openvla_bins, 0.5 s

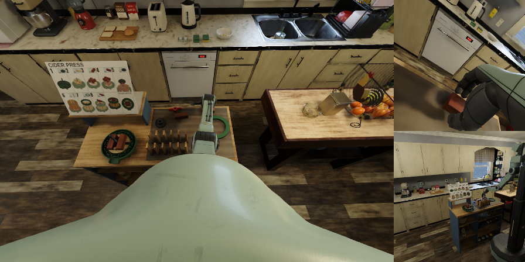R 60 -172 1115, 0 50 87, 9 -86 50, 49, tips 20 22 149, 31 90 150, 8 90 150, -14 48 80. Base. Camera 1743, 0 -50 -87

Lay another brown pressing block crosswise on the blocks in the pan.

128 128 128 128 128 128 57 127 131 128 128 124 128 128 123 128 128 127 128 128 128 128
